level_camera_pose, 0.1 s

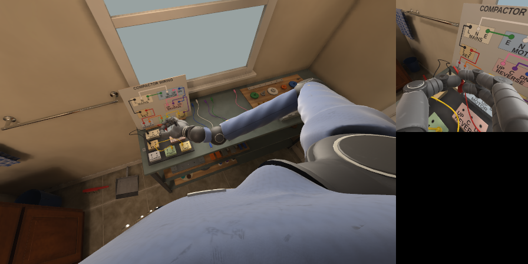R -199 696 471, -75 44 50, 55 -1 84, 0, tips 0 -13 160, 15 2 160, -15 11 161. Base. Head -19 58. Camera 1734, 0 85 52, 100 0 0
R450674368425544550555499584000t500500500i500500500m500500500 B500500500 E500500

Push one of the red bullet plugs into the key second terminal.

R438679364426541553558500582000t500522484i500484489m500480488
